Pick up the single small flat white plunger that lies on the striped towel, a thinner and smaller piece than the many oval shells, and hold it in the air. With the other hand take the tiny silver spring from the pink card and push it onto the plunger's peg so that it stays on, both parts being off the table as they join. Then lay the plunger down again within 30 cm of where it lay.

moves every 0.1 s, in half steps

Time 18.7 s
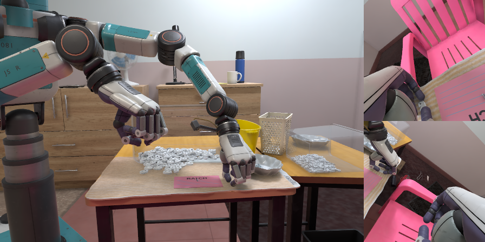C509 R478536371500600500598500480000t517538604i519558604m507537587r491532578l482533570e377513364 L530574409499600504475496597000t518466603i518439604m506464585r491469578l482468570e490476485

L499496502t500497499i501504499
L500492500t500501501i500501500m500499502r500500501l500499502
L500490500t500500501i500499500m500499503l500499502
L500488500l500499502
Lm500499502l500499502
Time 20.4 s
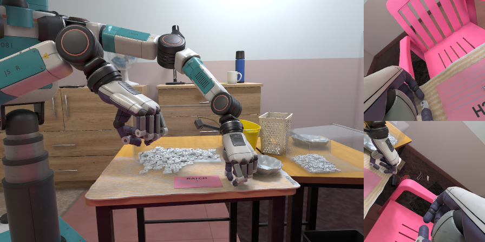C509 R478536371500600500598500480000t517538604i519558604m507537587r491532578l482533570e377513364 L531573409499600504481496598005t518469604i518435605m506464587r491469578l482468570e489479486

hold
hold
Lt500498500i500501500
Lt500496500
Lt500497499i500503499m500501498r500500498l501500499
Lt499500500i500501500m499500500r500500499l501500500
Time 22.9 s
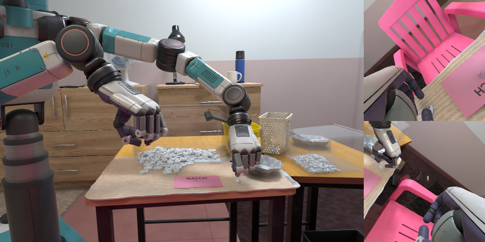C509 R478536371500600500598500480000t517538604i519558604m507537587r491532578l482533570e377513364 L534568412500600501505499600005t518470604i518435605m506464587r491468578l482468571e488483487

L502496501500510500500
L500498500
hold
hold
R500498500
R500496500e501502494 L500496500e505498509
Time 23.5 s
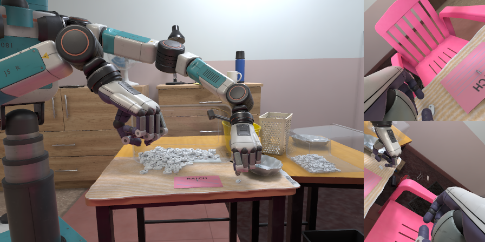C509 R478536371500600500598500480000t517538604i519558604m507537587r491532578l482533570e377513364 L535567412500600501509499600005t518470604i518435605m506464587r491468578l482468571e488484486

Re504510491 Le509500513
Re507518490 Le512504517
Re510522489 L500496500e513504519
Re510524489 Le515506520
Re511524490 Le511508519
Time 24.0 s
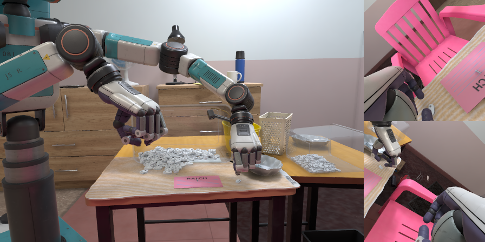C509 R478536371500600500598500480000t517538604i519558604m507537587r491532578l482533570e379518362 L535567412500600501509499600005t518470604i518435605m506464587r491468578l482468571e491485490

R499498502e511522492 L500498500e510508516
R499500502e508516493 L500500500e506506510
Re504508495
hold
hold
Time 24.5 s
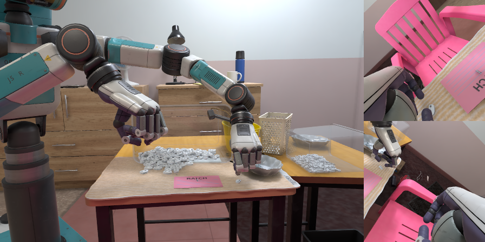C509 R478536371500600499598500480000t517538604i519558604m507537587r491532578l482533570e381522360 L535567412500600501509499600005t518470604i518435605m506464587r491468578l482468571e493486492

hold
hold
Le499492497
Le502482492
L498498499e503476488
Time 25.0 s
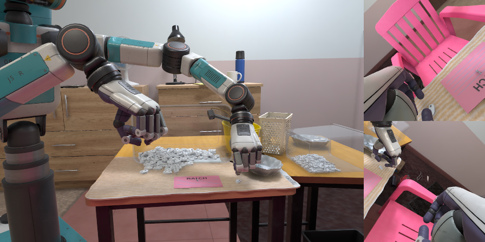C509 R478536371500600499598500480000t517538604i519558604m507537587r491532578l482533570e381522360 L535567412500600501509499600005t518470604i518435605m506464587r491468578l482468571e493485491

Le502474486
Le502476486
Le502480486
Le501480485
hold
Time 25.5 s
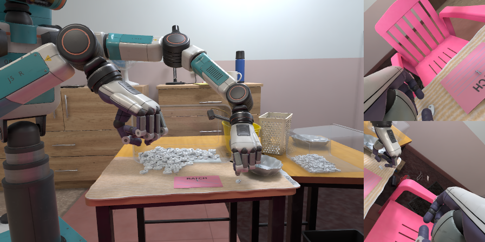C509 R478536371500600499598500480000t517538604i519558604m507537587r491532578l482533570e381522360 L535567412500600500509500600005t518470604i518435605m506464587r491468578l482468571e494478487

hold
hold
hold
hold
L500502500498508499500
L500506500498516499500
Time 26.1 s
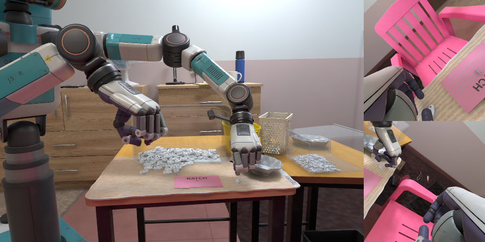C509 R478536371500600500598500480000t517538604i519558604m507537587r491532578l482533570e381522360 L535567412500600500511500599005t518470604i518435605m506464587r491468578l482468571e494479487

L499508502500524500500
L500508500502532501500e494538475
L500512500503536499500e491546467
L499514502503534499500e490542462
L498506499500524500500e491530469
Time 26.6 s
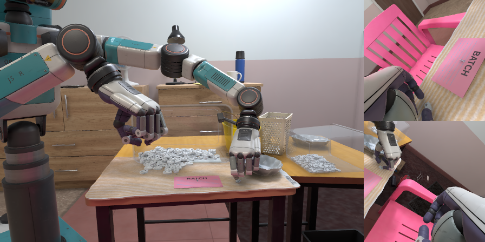C509 R478536371500600499598500480000t517538604i519558604m507537587r491532578l482533570e381522360 L535571412501600501540499592005t518470604i518435605m506464587r491468578l482468571e492489479

L498504499500516500500
L499502502500508500500
hold
hold
hold
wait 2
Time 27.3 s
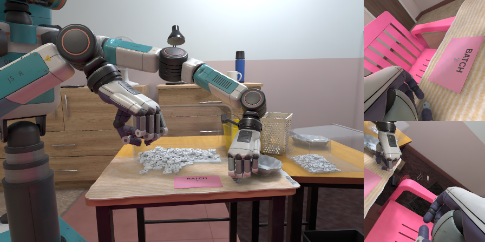C509 R478536371500600500598500480000t517538604i519558604m507537587r491532578l482533570e381522360 L535571412500600501546499589005t518470604i518435605m506464587r491468578l482468571e491491477

L501498498
hold
L500500500
hold
hold
L497504501
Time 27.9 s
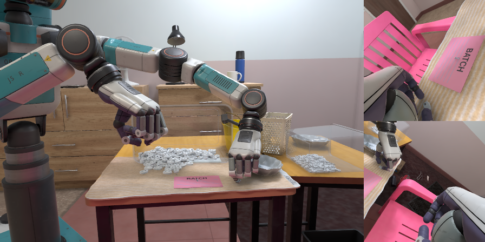C509 R478536371500600500598500480000t517538604i519558604m507537587r491532578l482533570e381522360 L535571412501600501546499589005t518470604i518435605m506464587r491468578l482468571e491491476

L497508501
L497508501
L500506500e496514498
L500502500
hold
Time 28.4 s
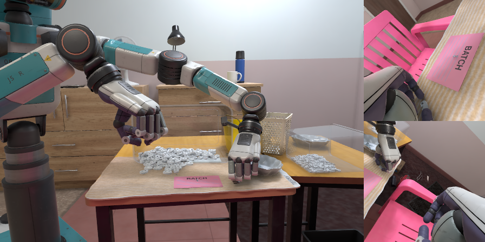C509 R478536371500600500598500480000t517538604i519558604m507537587r491532578l482533570e381522360 L535573412500600501546499589005t518470604i518435605m506464587r491468578l482468571e490494476

hold
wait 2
Lt500498500i500501500
Lt500495500i501504500
L501500503t500498499i500502500m500500499r500501499l501500499
Lt500500499m500501500l501500500
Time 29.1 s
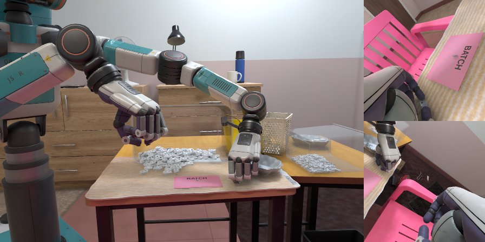C509 R478536371500600500598500480000t517538604i519558604m507537587r491532578l482533570e381522360 L535573412501600501546499589001t518466604i518437605m506464586r492469578l482468570e490494476

Lt500499500m500500501
L498498499t500499500i500503499m500500499r500500498l500500499
Lt500500501i500501500m500499500r499500500l500499501
L500498500t500501500
Lt500497499i500503499m500501498r500500498l501500499
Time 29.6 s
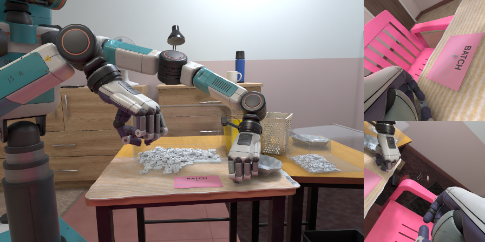C509 R478536371500600500598500480000t517538604i519558604m507537587r491532578l482533570e381522360 L535573412501600501546499589001t518467604i518438604m506463586r491469578l482468570e490494476

Lm500502496r501501496l501501496
Lt500501500i500501500m500500501r501500500l500500501
Lt500498499i500503499m500500501r500501500l500500501
Lt500497498m500501497r500501497l501500499
Lt500496498l502501496
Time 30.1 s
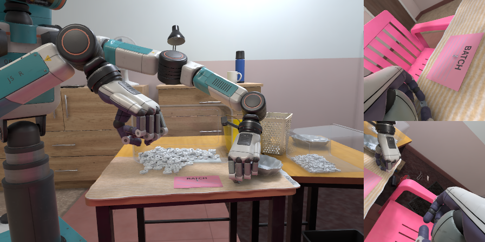C509 R478536371500600500598500480000t517538604i519558604m507537587r491532578l482533570e381522360 L535573412500600501546499589000t518466604i518439605m506465583r492470575l482468568e490494476

Li501504498m500502496r500501496
Lt500497499m500501496r500501496l501500496
Li501504498m500501496r500501496
L500498500
L500494500i500503498m500500498r500500497
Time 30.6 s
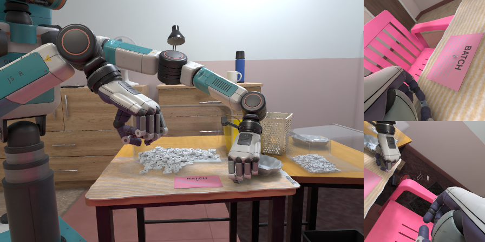C509 R478536371500600500598500480000t517538604i519558604m507537587r491532578l482533570e381522360 L535573412500600501546499589000t518466604i519439605m507467578r492471571l483469563e490494476

L500490500e501504507
L499484502t500498499m500500501r500499499l501500501
L499482502
L500474500t500497498
L500474500
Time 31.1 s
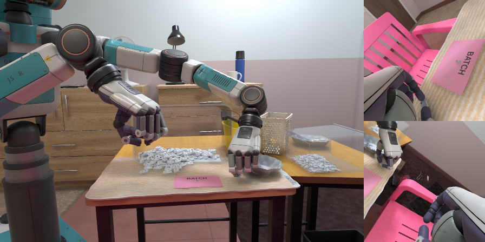C509 R478536371500600500598500480000t517538604i519558604m507537587r491532578l482533570e381522360 L535568412501600501546499589000t518466604i518439604m507467579r492470571l483469563e491492479

L500480500
L500486500m500500499
L500492500i501504498r499500498l501500500
Lm500500498
Lr500500497l501500499
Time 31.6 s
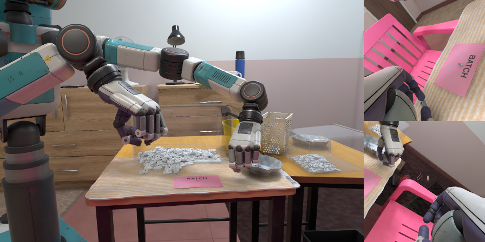C509 R478536371500600500598500480000t517538604i519558604m507537587r491532578l482533570e381522360 L535566412501600501546499589000t518466604i519439604m507467577r492470570l483469563e492490480

hold
hold
hold
L497500501
hold
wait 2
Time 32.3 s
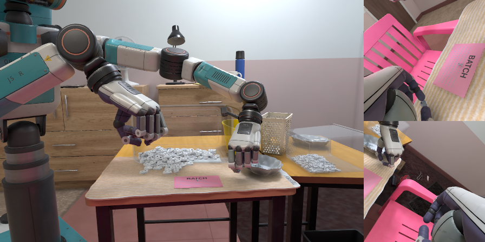C509 R478536371500600500598500480000t517538604i519558604m507537587r491532578l482533570e381522360 L535566412500600501546499589000t518466604i519439604m507467577r492470569l483469561e492490480

R505504509502498501500 L500492500
R513508519502498505500 L502482501499498502500
R525516536500496509500 L501468503499494502500
R535524552501494512500 L503458504500492500500
R538528558502494514500 L507452503498490499500
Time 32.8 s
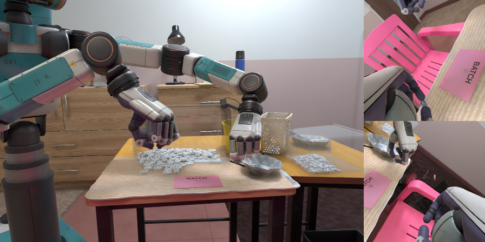C509 R484541380492600501598508484000t517538604i519558604m507537587r491532578l482533570e388521365 L536559413500600500542500591000t518466604i519439604m507467577r492470569l483469561e493487484

R539528557502494514500 L507452503500488500500
R539528557503492512500 L506452505500486500500
R538528558501492512500e548474534 L508452506500484500500
R538528558500494513500e550460526 L510454507499480502500
R538526556503494512500e551454527 L512454508500480500500
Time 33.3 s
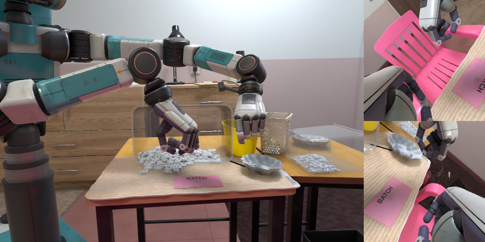C509 R495549396478598502597522491000t517538604i519558604m507537587r491532578l482533570e402514375 L538546414500600500527500596000t518466604i519439604m507467577r492470569l483469561e494480492

R534524550503494512500e545458531 L511460510500480500500
R530520543502496510500e541462535 L510466507500482500500
R521514530502496505500e527472526 L506478505500488500500
R512506517501498503500e515482516 L504484502500492500500
R503502508e506494505
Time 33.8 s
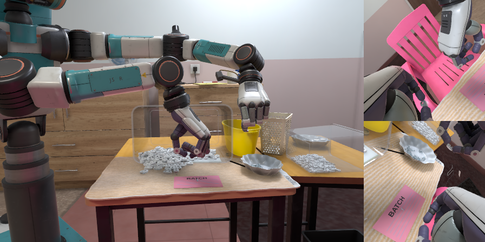C509 R501554405471596502595529494000t517538604i519558604m507537587r491532578l482533570e412505383 L540539416500600500514500599000t518466604i519439604m507467577r492470569l483469561e494475497

R502500505
R500500500 L500498500
hold
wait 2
R500498500 L499498502
R500496500e502504496 L499496502e501496503
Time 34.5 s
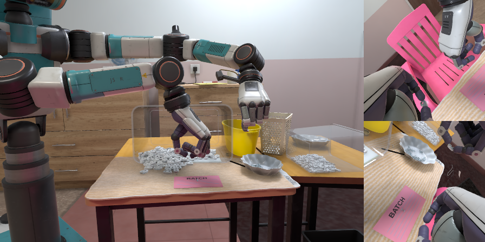C509 R501554405471596502596529494000t517538604i519558604m507537587r491532578l482533570e412505383 L540539416500600500514500599000t518466604i519439605m507467577r492470569l483469561e494475497

Re504510491 Le504502506
Re504518487 Le505510509
R500496500e507522486 L500496500e506514512
Re508524484 Le506518512
Re509528482 Le506522512
